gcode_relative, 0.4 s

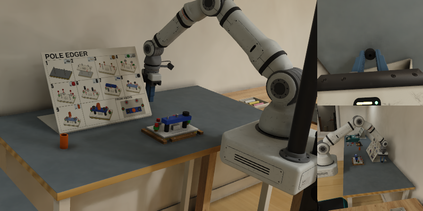R 684 19 39, 0 0 -100, -95 31 0, 24. Base. Camera -563 1262 614, 65 -68 -33, -70 -71 8

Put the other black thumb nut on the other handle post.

G91 G1 X-5.6 Y3.4 Z81.7 A0.0 B0.0 C0.0 S0.2
